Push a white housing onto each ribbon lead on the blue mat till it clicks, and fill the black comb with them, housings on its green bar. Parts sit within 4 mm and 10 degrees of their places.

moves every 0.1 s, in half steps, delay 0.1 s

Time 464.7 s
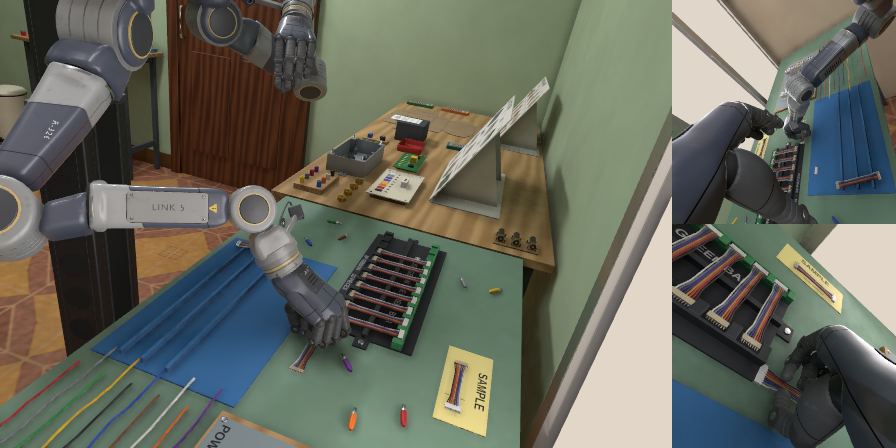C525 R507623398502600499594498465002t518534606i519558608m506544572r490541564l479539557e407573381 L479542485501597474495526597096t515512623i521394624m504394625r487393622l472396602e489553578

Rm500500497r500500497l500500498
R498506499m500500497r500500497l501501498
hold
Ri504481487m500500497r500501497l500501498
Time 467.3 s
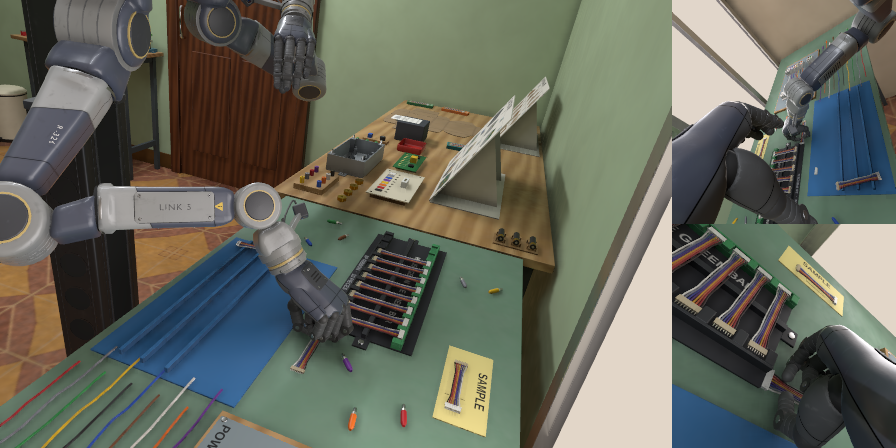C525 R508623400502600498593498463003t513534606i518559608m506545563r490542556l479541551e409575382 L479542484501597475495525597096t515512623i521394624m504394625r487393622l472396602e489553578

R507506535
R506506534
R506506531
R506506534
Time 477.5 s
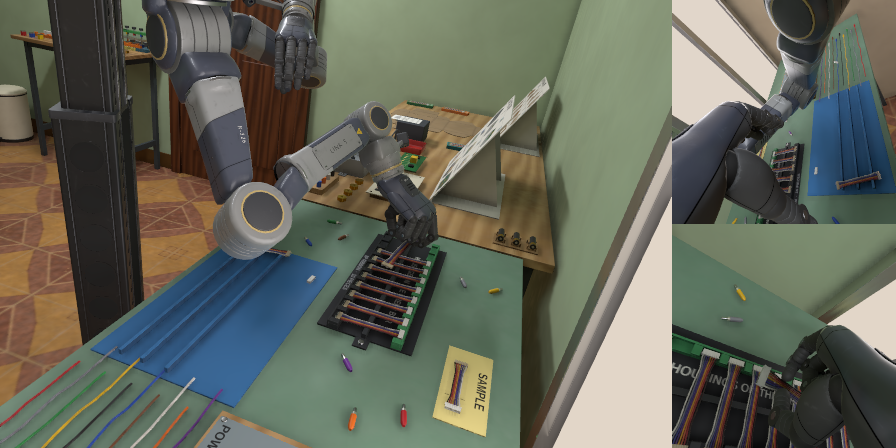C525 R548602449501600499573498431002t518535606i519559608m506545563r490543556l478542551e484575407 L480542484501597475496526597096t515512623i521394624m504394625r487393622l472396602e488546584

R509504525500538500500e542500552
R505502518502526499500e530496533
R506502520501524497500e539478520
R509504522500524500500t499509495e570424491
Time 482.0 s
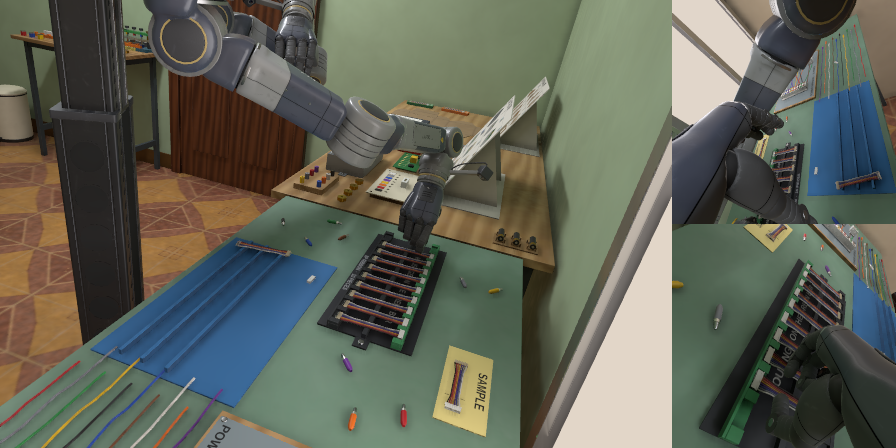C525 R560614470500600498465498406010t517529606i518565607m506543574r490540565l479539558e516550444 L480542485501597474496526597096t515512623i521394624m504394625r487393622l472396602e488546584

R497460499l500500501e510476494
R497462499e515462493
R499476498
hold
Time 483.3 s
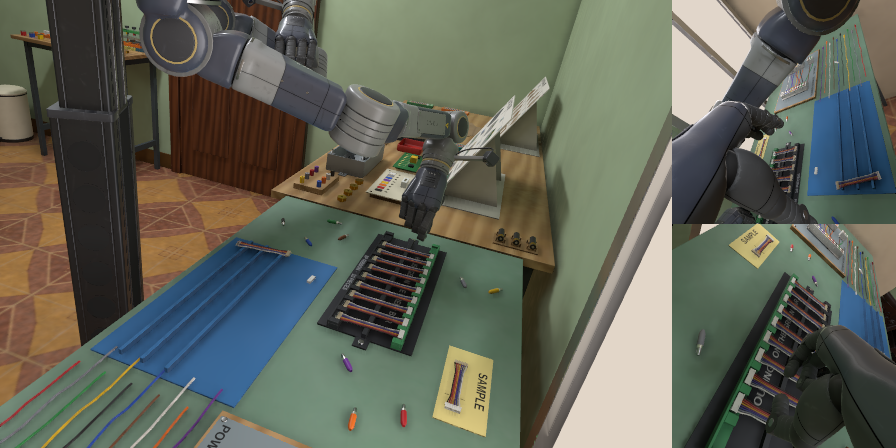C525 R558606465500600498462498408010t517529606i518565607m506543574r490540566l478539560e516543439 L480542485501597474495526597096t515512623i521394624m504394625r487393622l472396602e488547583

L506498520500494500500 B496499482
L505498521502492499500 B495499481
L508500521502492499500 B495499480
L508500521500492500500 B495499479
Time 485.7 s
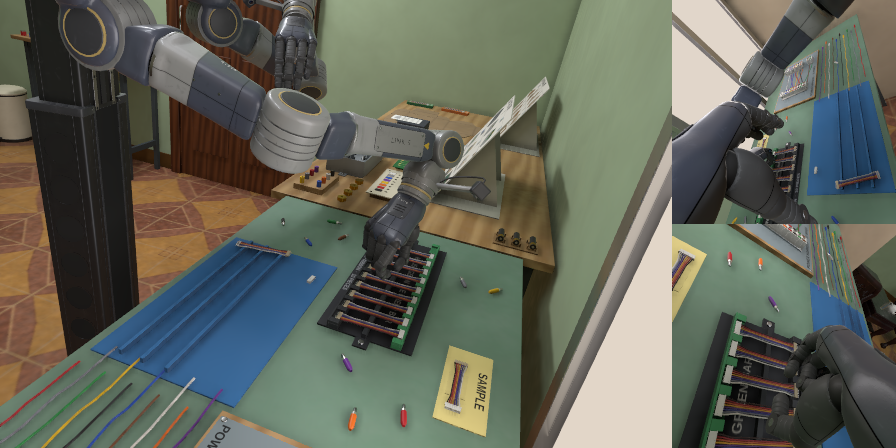C525 R537606426499600498440498420010t517529606i518565607m506543574r490540566l478539560e488543411 L480542485501597474496526596096t515512623i521394624m504394625r487393622l472396602e488553578

R520502501500442500500t500502499i500498499m500501500r501500500l501500500
R527504502500428500500t501507497i501494497m500500498r500501498l501500498e495484478
R531506503500418500500t500498501i500502501m500500502r500500501l500500501
R531506503500414500500l500500501
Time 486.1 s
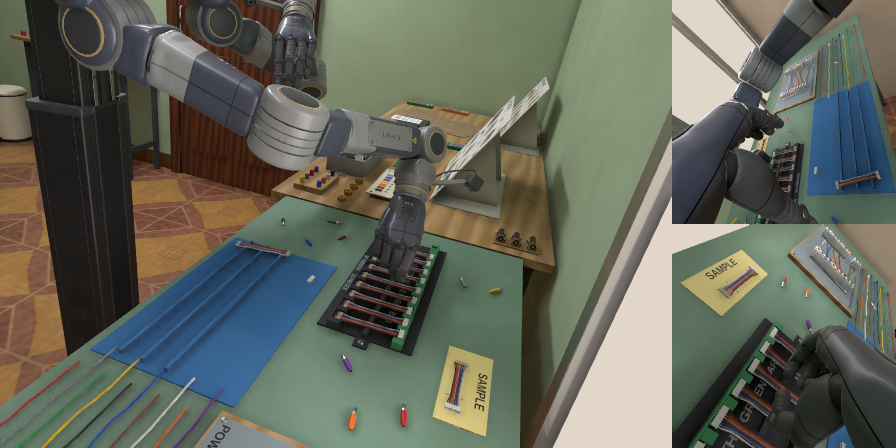C525 R543607427500600498482498402002t518535604i518560606m506543572r490540564l479539558e488541408 L479542485501597474496526596096t515512623i521394624m504394625r487393622l472396602e488553578

R529504503501412498500e483484452
R526504504501412498500e477478444
R520504504500412500500e471480441
R516504506500412500500e467486443
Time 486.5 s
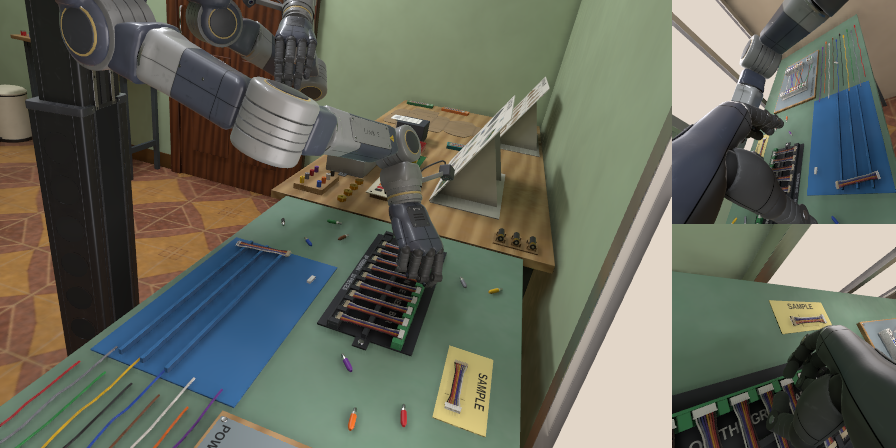C525 R549608428501600499547499412007t518532606i518563607m506543575r490540566l479539560e485538398 L479542485501597474496526596096t515512623i521394624m504394625r487393622l472396602e489553578

R512506505501412498500e464486443
R509506505501412498500e460482442
R503504505501412498500e459482447
R498504506501412498500
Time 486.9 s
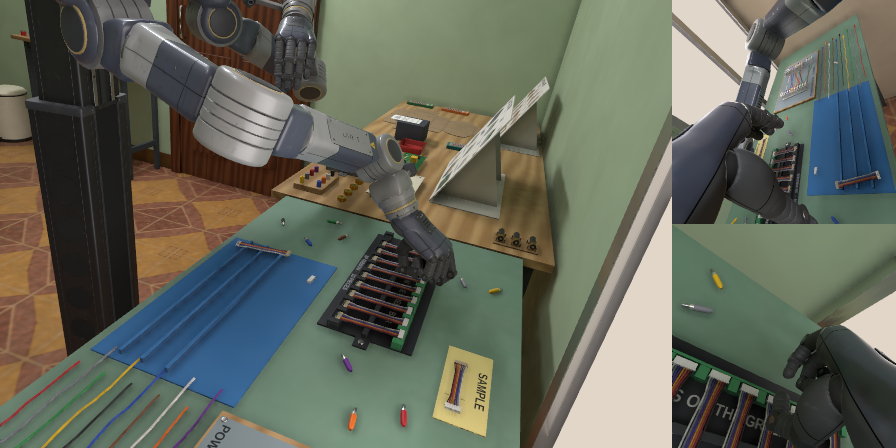C525 R552610429501600499592498461007t518531606i518563607m506543575r490540566l479539560e477534386 L479542485501597474496526596096t515512623i521394624m504394625r487393622l472396602e488553578

R492504506503418500500e469478466
R489504507502424501500e484466479
R489502507501434498500e492468488
R488500505501444498500
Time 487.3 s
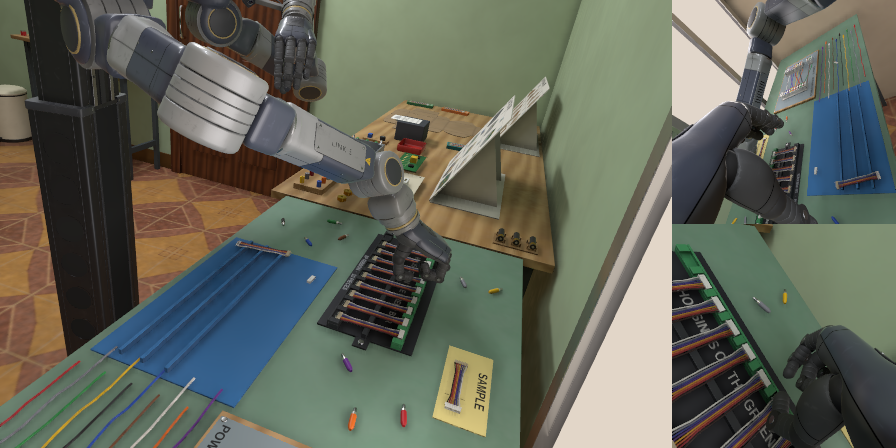C525 R550611430501600500598499521007t518531606i518563607m506543575r490540566l479539560e470528378 L479542485501597474496526597096t515512623i521394624m504394625r487393622l472396602e488553578

R486500504501450498500
R485502506500450500500
R481502507500446500500e472574490
R474502509500440500500e466598497
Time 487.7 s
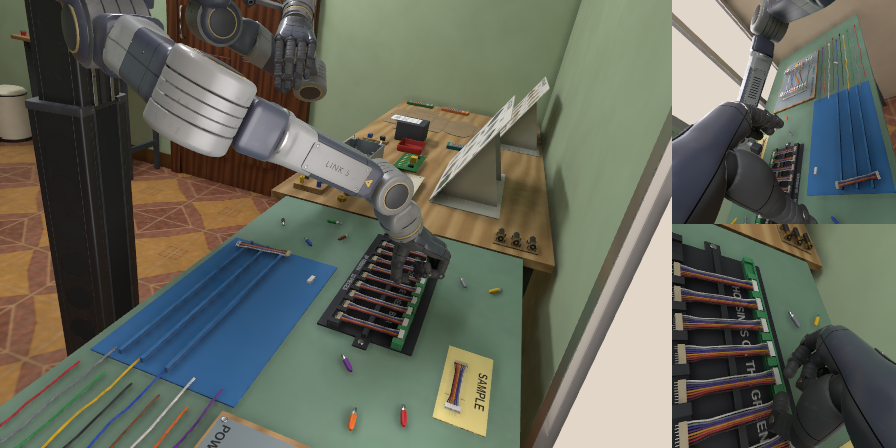C525 R548612431501600501583499556007t518531606i518563607m506543575r490540566l479539560e467529376 L479542485501597474496526597096t515512623i521394624m504394625r487393622l472396602e488553578

R468504507501434498500e474586506
R460506510500424500500e496552517
R451506514498416499500e515530523
R446504514498410499500e523514525
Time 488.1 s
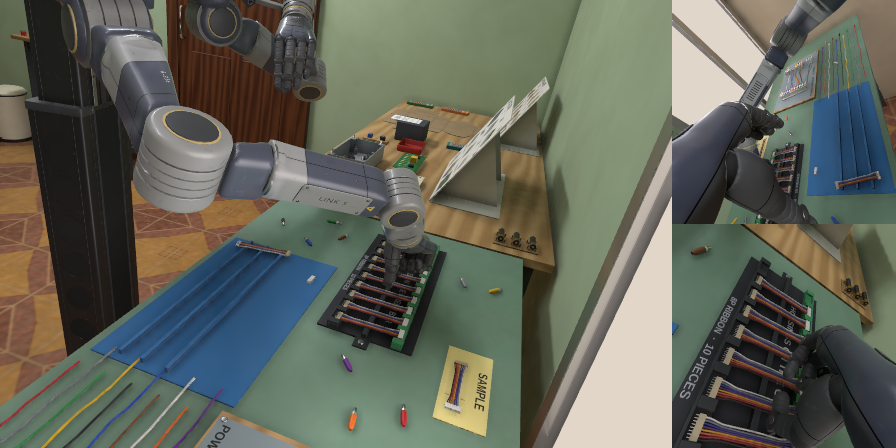C525 R539613434500600501535498594007t518531606i518563607m506543575r490540566l479539560e463546378 L479542485501597474496526597096t515512623i521394624m504394625r487393622l472396602e488553578

R440506515500410500500e532504527
R436506514500410500500e534498528
R432506513500410500500e534494528
R427506515498410499500e531494526
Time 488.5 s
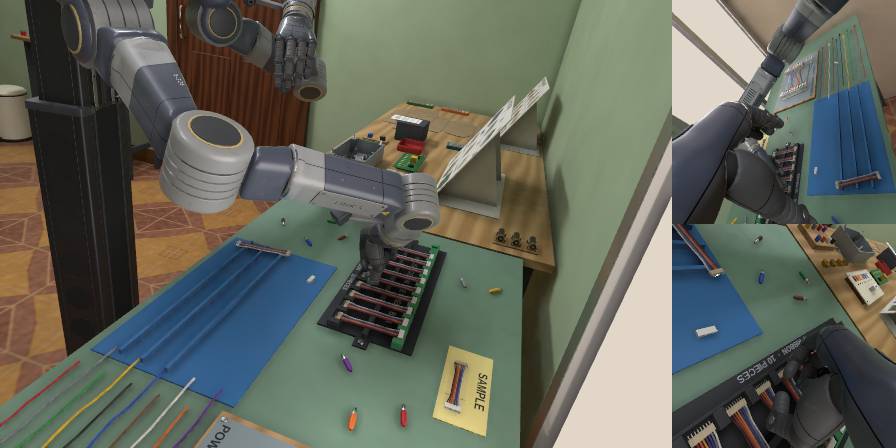C525 R527614437500600502477498597007t518531606i518563607m506543575r490540566l479539560e467547381 L480542485501597474496526597096t515512623i521394624m504394625r487393622l472396602e488553578

R427506515497412500500e531490526
R427506515497414500500e529490525
R432504513497422500500e526486522
R445504509499438502500e521484518
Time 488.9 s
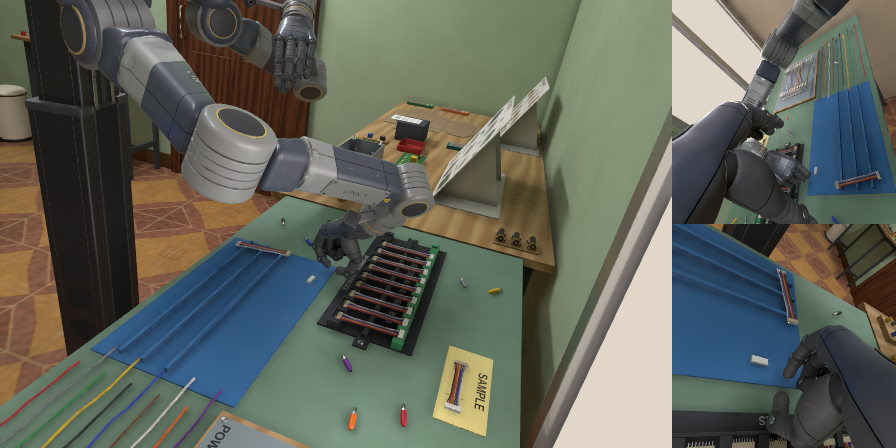C525 R511616440499600501422498563007t518531606i518563607m506543575r490540566l479539560e473545386 L479542485501597474496526597096t515512623i521394624m504394625r487393622l472396602e489553578

R462502505500456500500e518484513
R479500503500478500500e509494508
hold
hold
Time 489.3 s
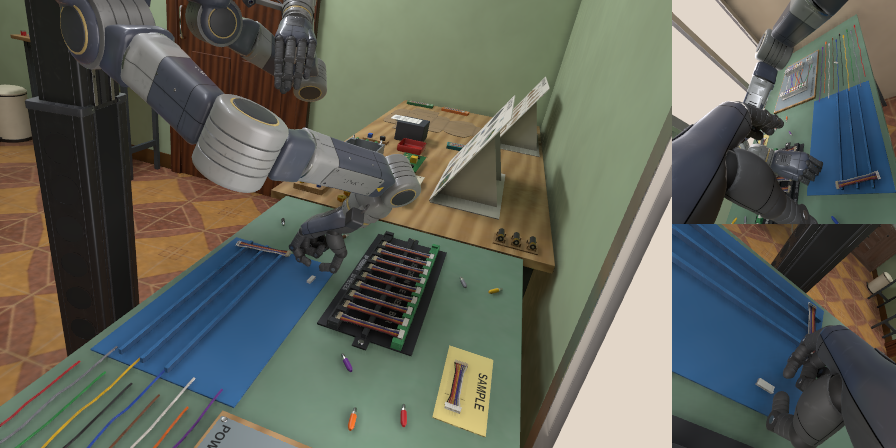C525 R505616441499600501408498540007t518531606i518563607m506543575r490540566l479539560e476542388 L479542485501597474496526597096t515512623i521394624m504394625r487393622l472396602e488553578

hold
R495510490
R490520481
R492522485
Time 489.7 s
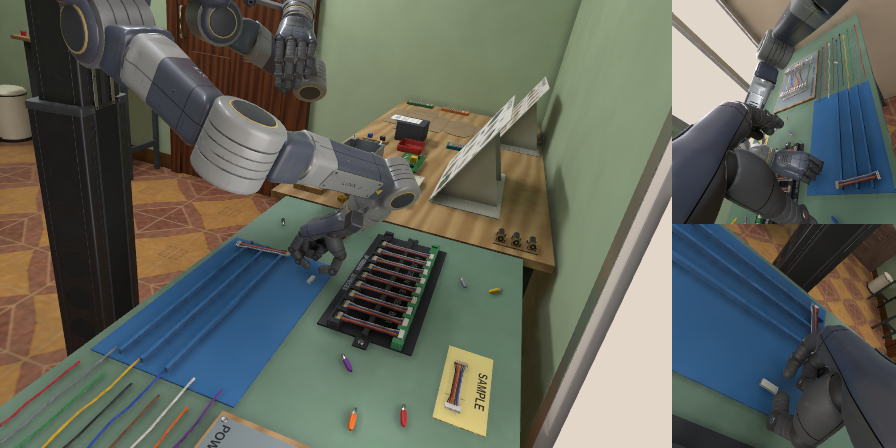C525 R504618440498600501408498540007t518531606i518563607m506543575r490540566l479539560e475543388 L479542485501597474496526596096t515512623i521394624m504394625r487393622l472396602e488553578

R497518495
R498514499
R497510500
hold
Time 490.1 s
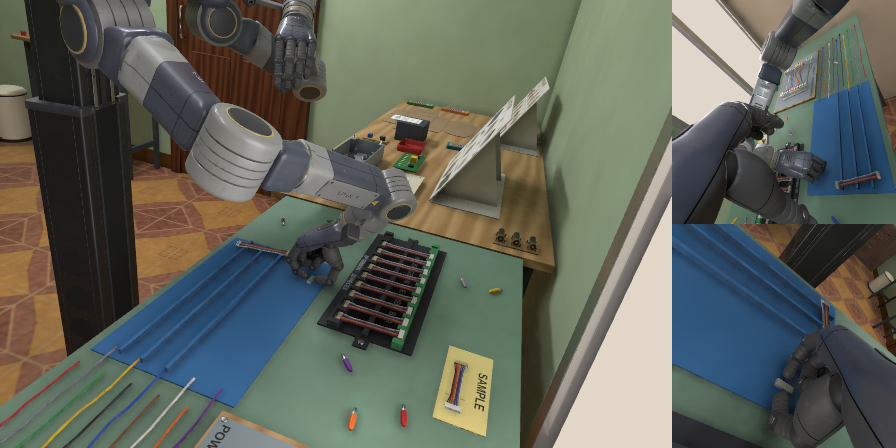C525 R504622438498600501408498540007t518531606i518563607m506543575r490540566l479539560e474545388 L479542485501597474496526597096t515512623i521394624m504394625r487393622l472396602e488553578

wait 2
R499500502t500505500i500496500
hold
Ri500496500
Ri501496500
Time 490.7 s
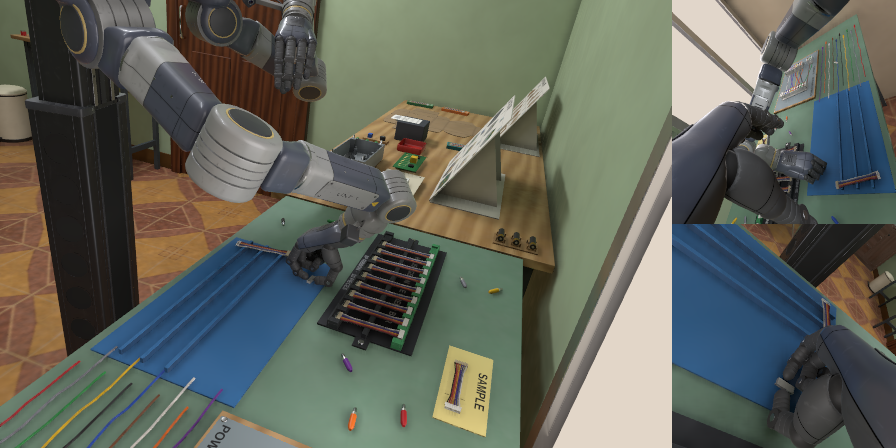C525 R504622438498600501408498540002t518535606i518560607m506543575r490540566l479539560e474546388 L479542485501597474496526597096t515512623i521394624m504394625r487393622l472396602e488553578

Ri501496500
Rt500501500i501496500
Rt500502500i500496500
Rt500500501i499500500
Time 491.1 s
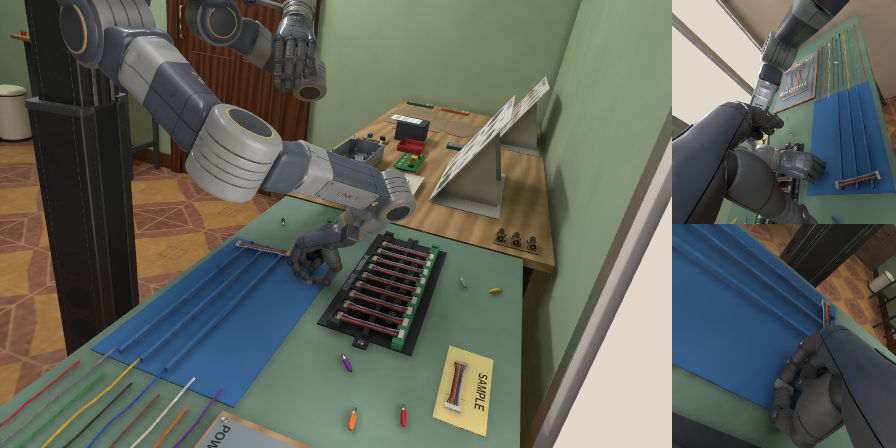C525 R503622438498600501408498540000t518537606i519556608m506543575r490540566l479539560e474546388 L479542485501597474496526597096t515512623i521394624m504394625r487393622l472396602e488553578

Rt500500499i500499499m500500499r500500499l500500499
Rm500500497r500500498l500500498
Rt500501499i500497499r500500497l500500497
Rm500500497r500500497
R497498500m500500497l501501498
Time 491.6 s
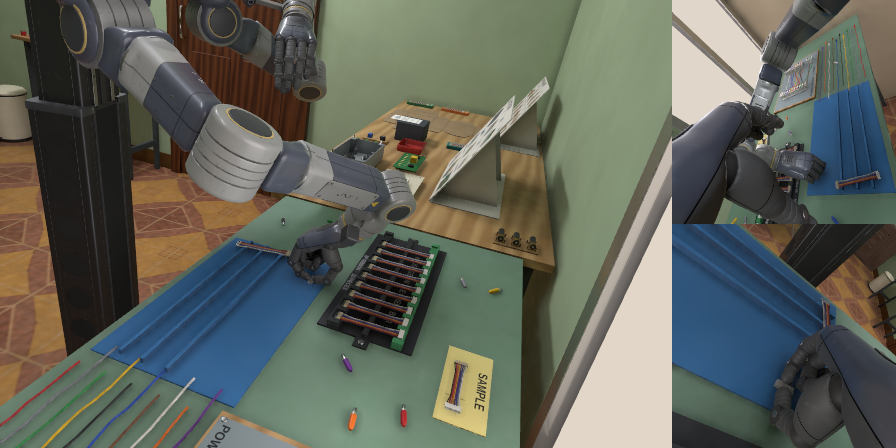C525 R504622438498600501408498540000t518536606i519556607m506543572r490540564l479539558e474546388 L479542485501597474496526597096t515512623i521394624m504394625r487393622l472396602e488553578

R498494499m500500497r500501498
R498488499l500501499
R497482500t500502499
R497484500l500500499
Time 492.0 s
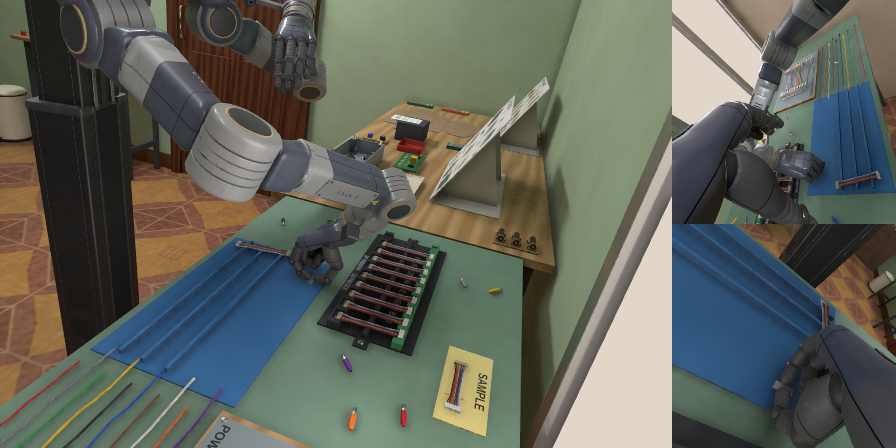C525 R504621438499600501408498540000t518536606i519555607m507543569r490541561l479540556e474545387 L480542485501597474496526597096t515512623i521394624m504394625r487393622l472396602e488553578

hold
hold
hold
R499490502t501504498i501497498m500501499r500501499
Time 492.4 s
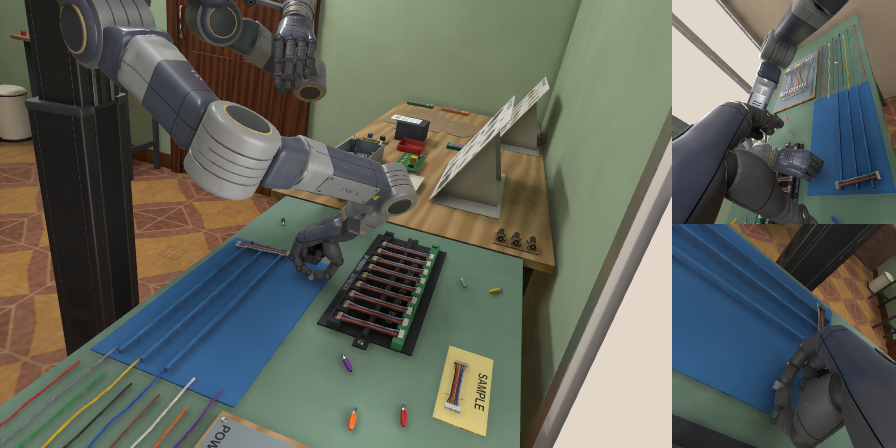C525 R504619438498600501408498540000t517536606i519555607m507543569r490541561l479540555e474544387 L479542485501597474496526597096t515512623i521394624m504394625r487393622l472396602e488553578

R498480499500504500500i501496498m500500497r500501498l500501498e502486494
R499466483500516500500m500500497r500500497e487480476
R500460463500532500500t500505498m500500497r500501497l500501498e467482459
R499472439500554500500m500501498l500501498e438494443
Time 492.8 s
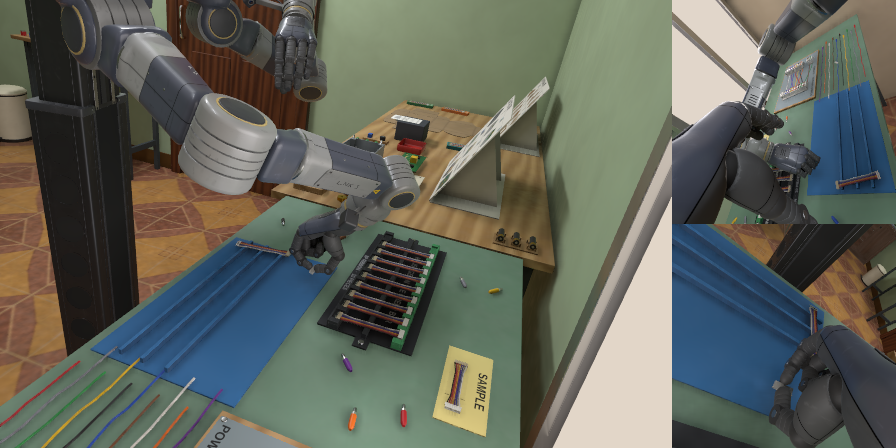C525 R504614436498600501412498548000t518536606i519555607m507544566r490541559l478541553e473542384 L480542485501597474496526596096t515512623i521394624m504394625r487393622l472396602e489553578

R499492423500570500500m500501498r499501498e421504438
R500500413500578500500e408508441
R501500409500582500500e401508447
R501498409500584500500e400508457
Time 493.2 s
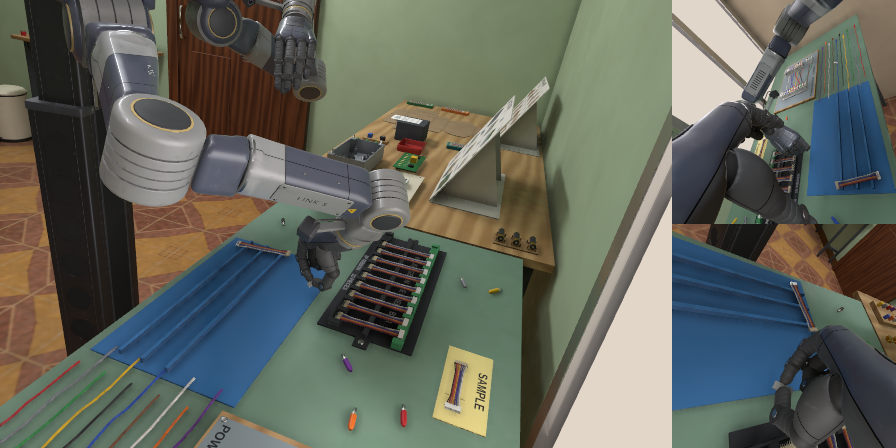C525 R504612416499600502456498590000t518537606i519555608m507545563r490542556l478542551e451542368 L479542485501597474496526597096t515512623i521394624m504394625r487393622l472396602e488553578

R500500411500582500500e407506468
R500510413500580500500e410510479
R500522419500574500500e420518490
R500532435498558499500e442520498
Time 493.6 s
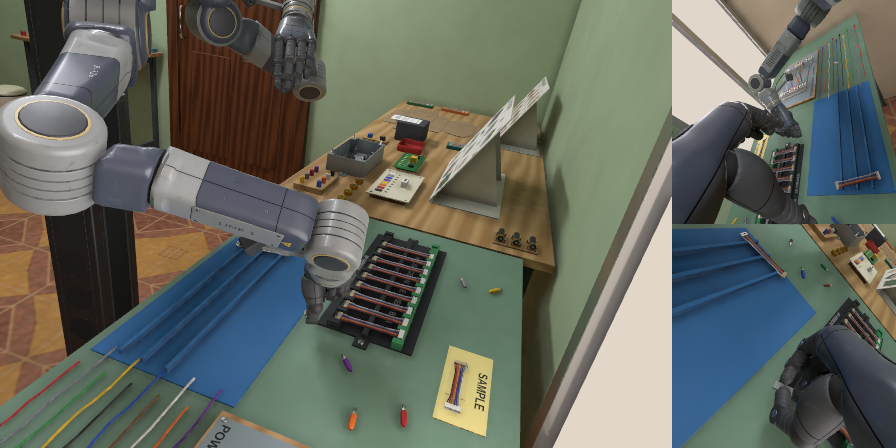C525 R504613399500600502509498600000t518537606i519555608m507545563r490542556l478542551e435543364 L479542485501597474496526597096t515512623i521394624m504394625r487393622l472396602e488553578

R500536453498542499500e462518502
R500528479500522500500
R498518496
R499514502498500499500
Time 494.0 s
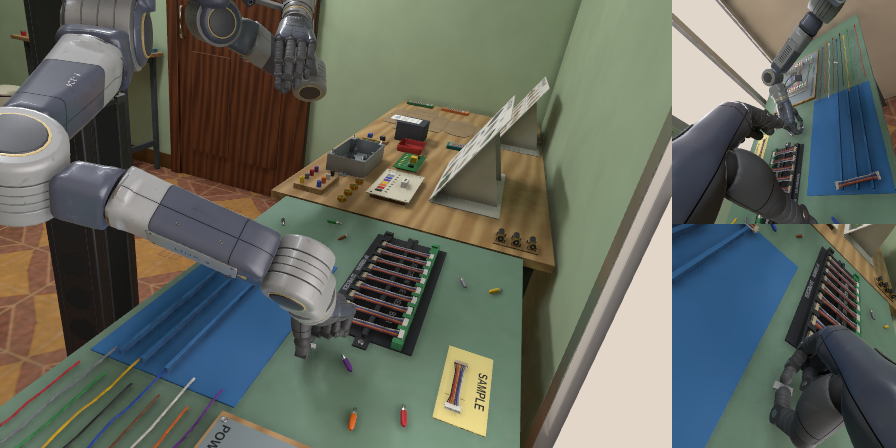C525 R505620390500600502535498594000t518537606i519555608m507545563r490542556l478542551e426547364 L479542485501597474496526597096t515512623i521394624m504394625r487393622l472396602e488553578

R499514502
R499508502
hold
hold
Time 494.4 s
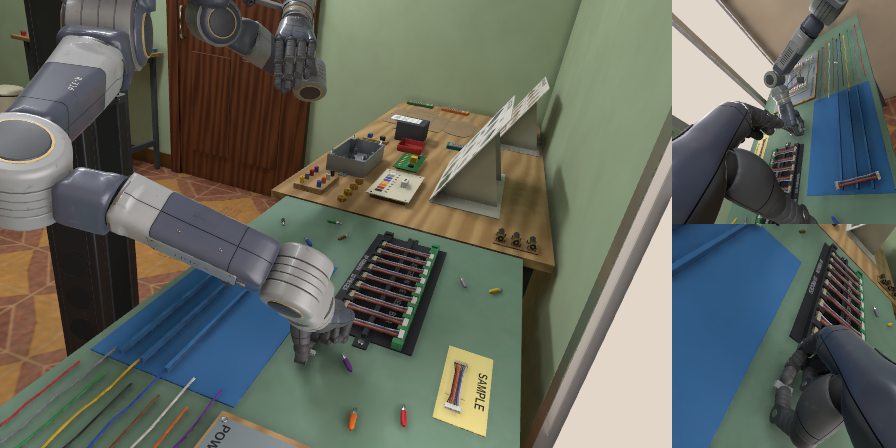C525 R505622390501600502535498594000t518537606i519555608m507545563r490542556l478542551e426549364 L479542485501597474496526597096t515512623i521394624m504394625r487393622l472396602e488553578

Rt500502500i500498499
Rt500500501i500499500
Rt500498500i500502500
Rt500497501i500503500
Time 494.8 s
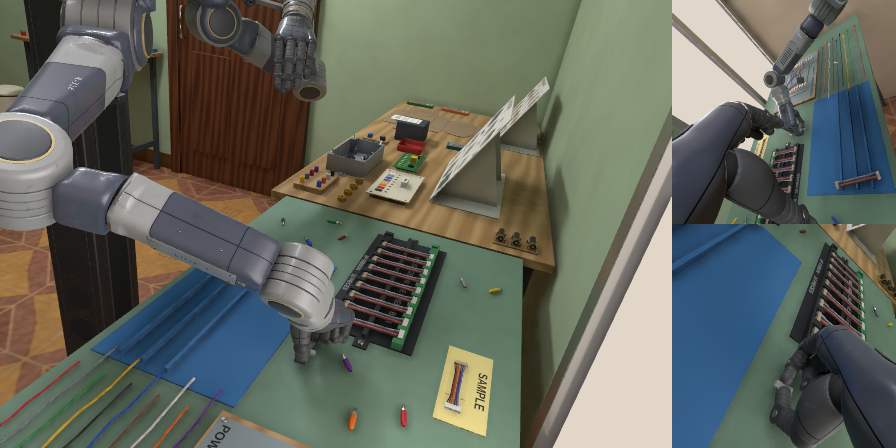C525 R505622390501600502535498594000t517537606i519555608m507545563r490542556l478542551e426549364 L479542485501597474496526597096t515512623i521394624m504394625r487393622l472396602e488553578

R499498502t500495500i500505500
Rt500495500i499507500m500499503r500499502l500499502
Rm500500506r501497503l500499503
Rm500500506r500499506l501498505
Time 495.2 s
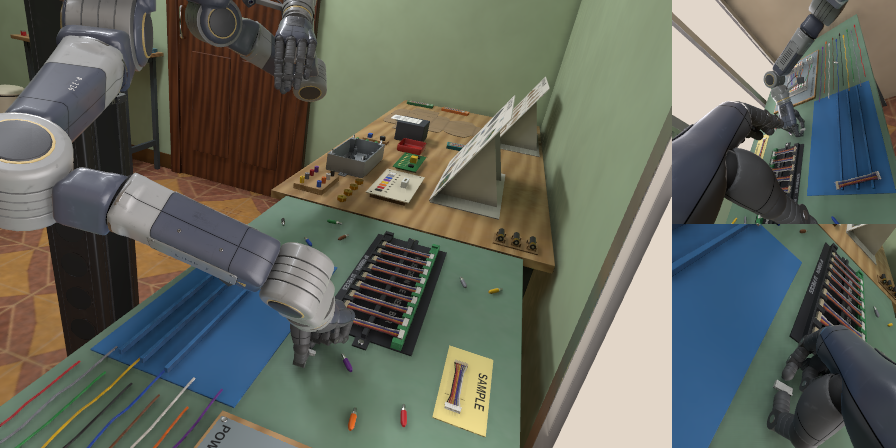C525 R505622390501600502535498594007t517532606i518562608m507544565r490542558l478541552e426549364 L479542485501597474496526597096t515512623i521394624m504394625r487393622l472396602e488553578

Rm500500506r500499504l500500503
Rm500499505r500500503l501499505
Rr500500502l501499503
Rr500500502l501499503
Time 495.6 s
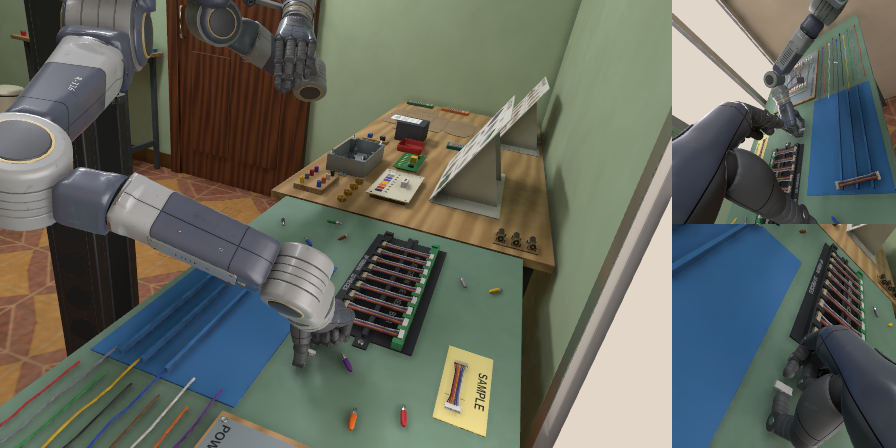C525 R505622390501600502535498594008t517531606i518564608m507544573r490540563l478540558e426549364 L479542485501597474496526597096t515512623i521394624m504394625r487393622l472396602e488553578

R499492502r500500502
R499482502r500500502
R499476502m500500501
R499480502
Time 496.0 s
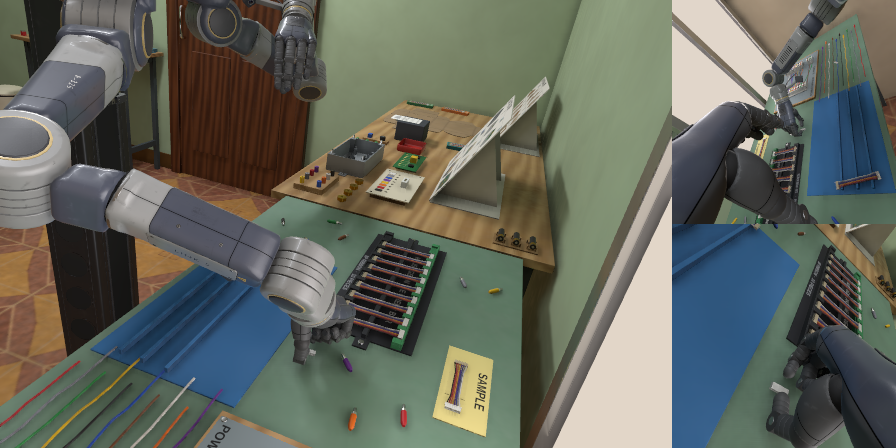C525 R505620390501600502535498594008t517531606i518564608m507543574r490540565l479539560e425548364 L479542485501597474496526597096t515512623i521394624m504394625r487393622l472396602e488553578

R492476512
R484462528500498500500e489476491
R476460550500496500500
R466470571500494500500
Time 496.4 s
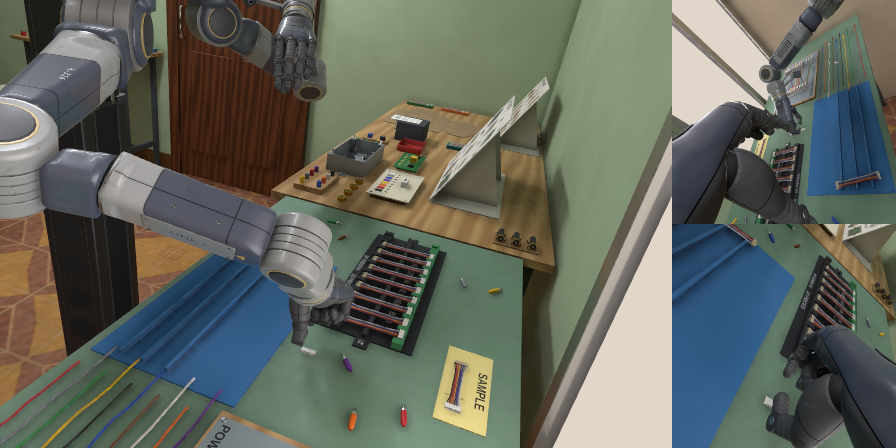C525 R503613394501600502534498594008t517531606i518564608m507543574r490540566l479539560e423545363 L479542485501597474496526597096t515512623i521394624m504394625r487393622l472396602e488553578

R460482584500494500500
R457492592500494500500e490496499
R457498594500494500500e496494499
R457500594500492500500e501498498
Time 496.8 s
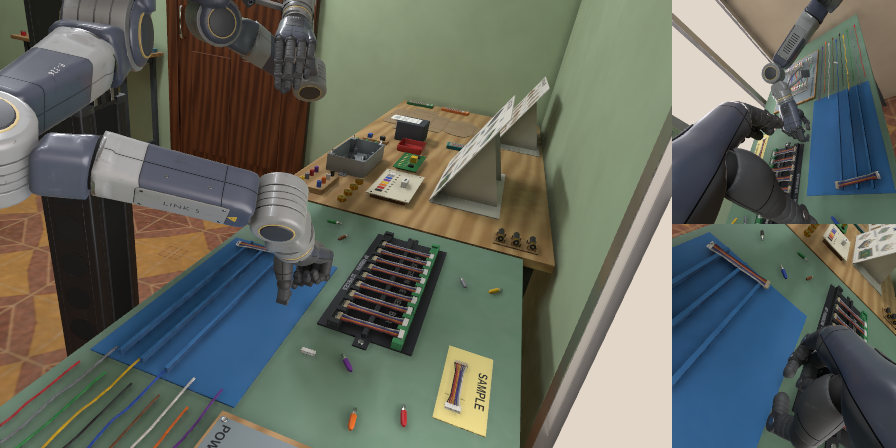C525 R494610413501600501530499596008t517531606i518564608m507543574r490540566l479539560e419543362 L479542485501597474496526597096t515512623i521394624m504394625r487393622l472396602e488553578

R457500594502492501500e508502499
R454500595502494501500e514504502
R454498595500494500500e523504501
R455498593501492498500e534504503
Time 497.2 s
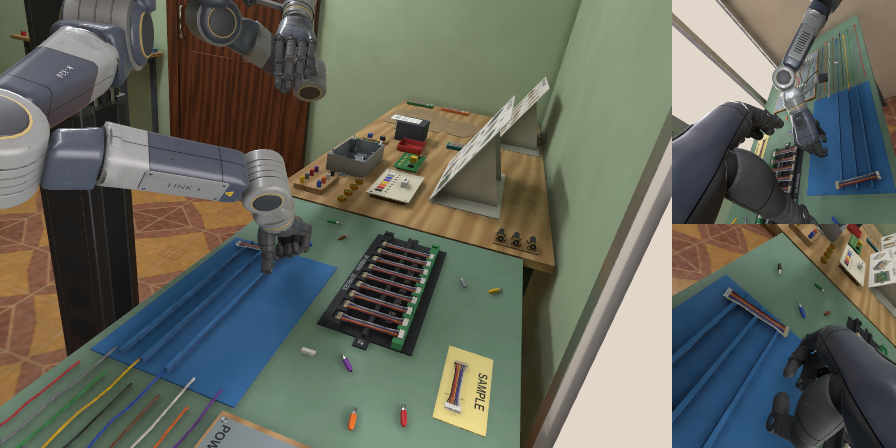C525 R485611433500600501525499597008t517531606i518564608m507543574r490540566l479539560e421543362 L479542485501597474496526597096t515512623i521394624m504394625r487393622l472396602e488553578

R457498592501492498500e542510506
R459500589500494500500
R465508575500496500500
R472520558502496501500
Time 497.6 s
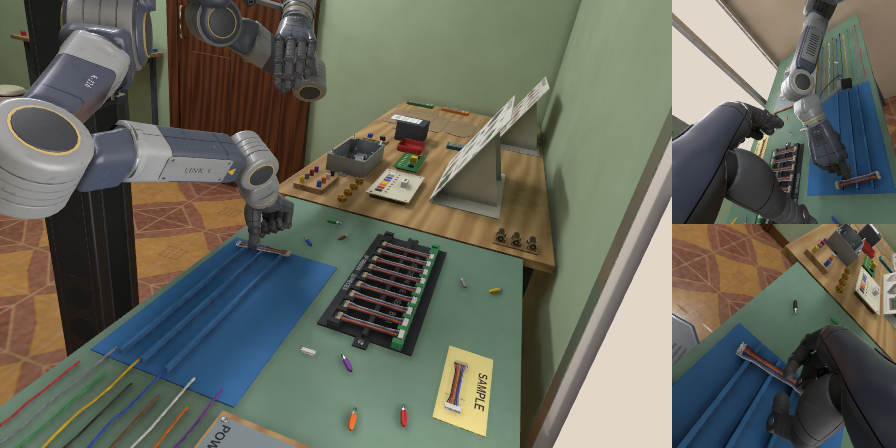C525 R475611455501600501519499598008t517531606i518564608m507543574r490540566l479539560e432547364 L479542485501597474496526597096t515512623i521394624m504394625r487393622l472396602e488553578

R482522537
R490512515
hold
hold
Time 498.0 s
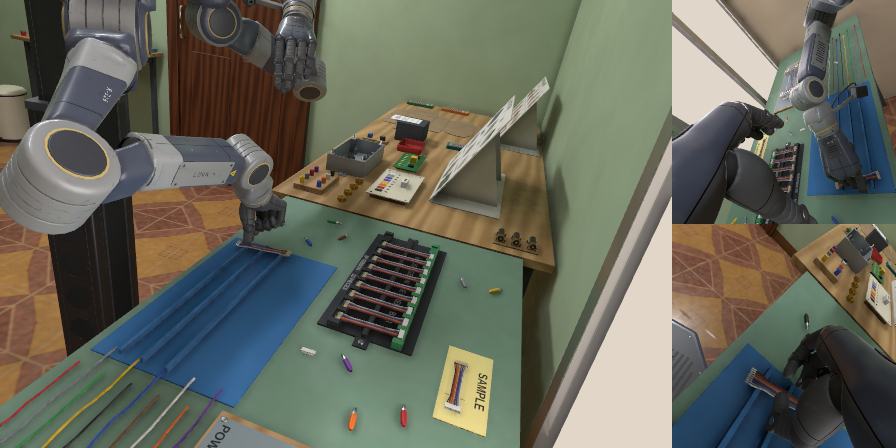C525 R473614459500600502518498598008t517531606i518564608m507543574r490540566l479539560e434550366 L479542485501597474496526597096t515512623i521394624m504394625r487393622l472396602e488553578

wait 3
R500500500
hold
R500500500
hold
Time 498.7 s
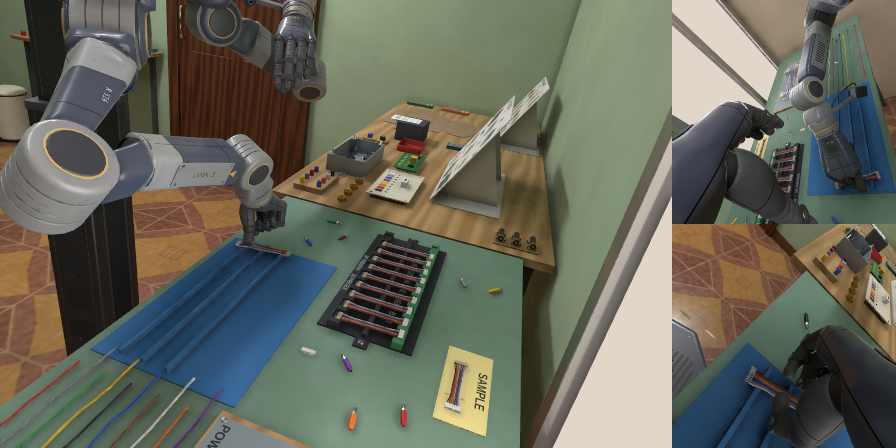C525 R473614459500600502518498598008t517531606i518564608m507543574r490540566l479539560e434550366 L479542485501597474496526597096t515512623i521394624m504394625r487393622l472396602e488553578

hold
R486506504500502500500
R477516509500504500500
R481518507
R490516502
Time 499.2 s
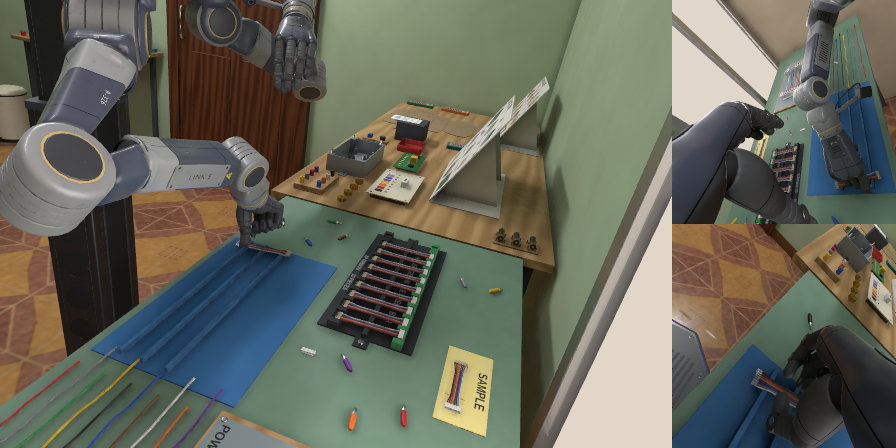C525 R471616460500600502520498598008t517531606i518564608m507543574r490540566l479539560e432552366 L479542485501597474496526597096t515512623i521394624m504394625r487393622l472396602e488553578

R497514500
R500510500
hold
R499500502
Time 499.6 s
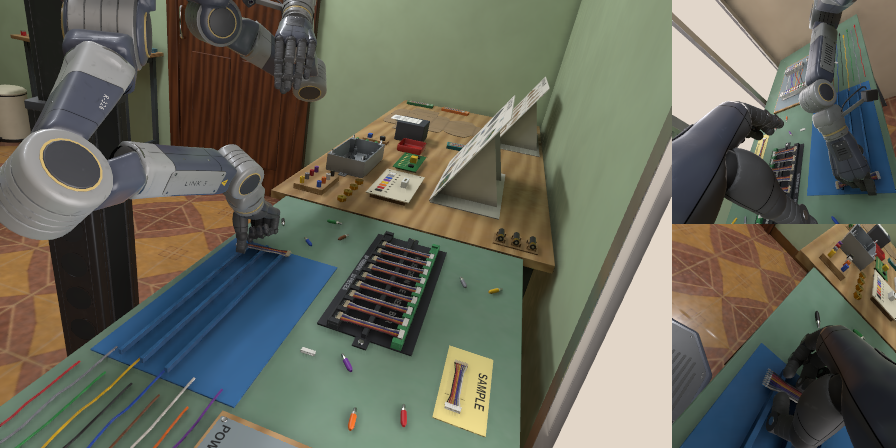C525 R470619460500600502520498598008t517531606i518564608m507543574r490540566l479539560e431553367 L479542485501597474496526597096t515512623i521394624m504394625r487393622l472396602e488553578

R499500502
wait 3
R497502500
hold
hold
R498500499498500499500t500504500i500496500
Ri500495500
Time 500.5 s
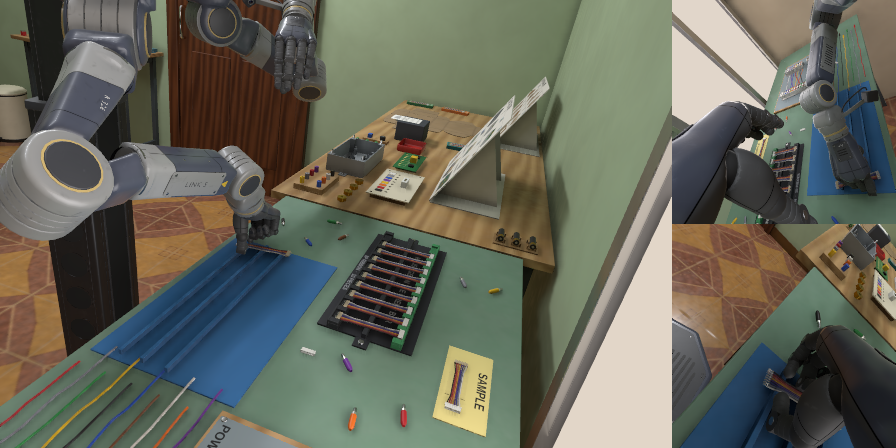C525 R470620460500600502520498598007t517531606i518563608m507543574r490540566l479539560e431553367 L479542485501597474496526597096t515512623i521394624m504394625r487393622l472396602e488553578

hold
Rt500502500i500497500
Rt500498500i500499500
Rt501505497i501493497m500500498r500500499l500500499
